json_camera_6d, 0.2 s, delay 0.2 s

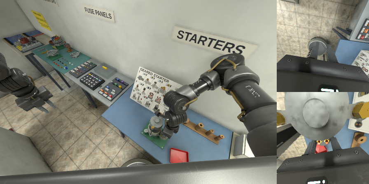R 165 242 626, -1 63 78, 47 -68 56, 43. L -462 87 541, 0 62 78, 65 -59 47, 26. Base. Camera 777, 0 -63 -78
{"right": {"position": [0.165, 0.242, 0.626], "rotation": [-0.882, -0.370, 0.293, 0.472, -0.682, 0.558], "gripper": 0.043}, "left": {"position": [-0.462, 0.087, 0.541], "rotation": [-0.761, -0.506, 0.406, 0.649, -0.595, 0.475], "gripper": 0.026}, "base": [0.000, 0.000, 0.000]}

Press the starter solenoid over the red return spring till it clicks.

{"right": {"position": [0.165, 0.246, 0.631], "rotation": [-0.882, -0.369, 0.294, 0.471, -0.683, 0.558], "gripper": 0.034}, "left": {"position": [-0.462, 0.087, 0.540], "rotation": [-0.761, -0.506, 0.406, 0.649, -0.595, 0.474], "gripper": 0.026}, "base": [0.000, 0.000, 0.000]}
